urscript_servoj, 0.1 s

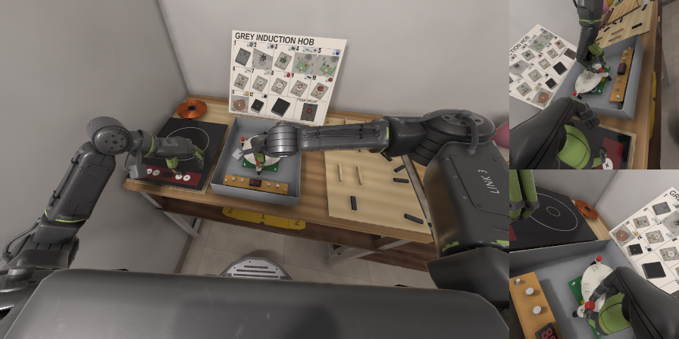R joints 86 25 -100 112 46 -67 76, 460 9 80, 0 1 -100, 93 38 0, 3, tips 16 34 124, 16 59 125, 7 45 63, -10 43 56, -22 42 51. L joints 18 47 -8 125 71 -85 -16, 399 225 107, 3 -1 -100, -59 81 -3, 37, tips 15 -21 124, 23 -73 125, 7 -72 125, -10 -40 66, -22 -39 60. Torso joints 442. Base. Head 3 55. Camera 95 6 550, 57 3 -82, 5 -100 0
servoj([1.5031, 0.4338, -1.7464, 1.9492, 0.8003, -1.1772, 1.3282]) # right
rq_move(246) # right
set_thumb([0.016, 0.034, 0.124]) # right
set_index([0.016, 0.059, 0.125]) # right
set_middle([0.007, 0.045, 0.063]) # right
set_ring([-0.010, 0.043, 0.056]) # right
set_little([-0.022, 0.042, 0.051]) # right
servoj([0.3151, 0.8268, -0.1309, 2.1746, 1.2423, -1.4888, -0.2740]) # left
rq_move(157) # left
set_thumb([0.015, -0.021, 0.124]) # left
set_index([0.023, -0.073, 0.125]) # left
set_middle([0.007, -0.072, 0.125]) # left
set_ring([-0.010, -0.040, 0.066]) # left
set_little([-0.022, -0.039, 0.060]) # left
set_torso([0.442])
set_base([0.000, 0.000, 0.0000])
set_head([0.0485, 0.9568])

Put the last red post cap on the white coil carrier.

servoj([1.4975, 0.4313, -1.7504, 1.9494, 0.7864, -1.1754, 1.3354]) # right
rq_move(255) # right
set_thumb([0.017, 0.047, 0.120]) # right
set_index([0.018, 0.048, 0.121]) # right
set_middle([0.007, 0.044, 0.063]) # right
set_little([-0.021, 0.042, 0.051]) # right
servoj([0.3166, 0.8268, -0.1306, 2.1754, 1.2435, -1.4898, -0.2731]) # left
set_little([-0.021, -0.039, 0.060]) # left
set_base([0.000, 0.000, 0.0002])
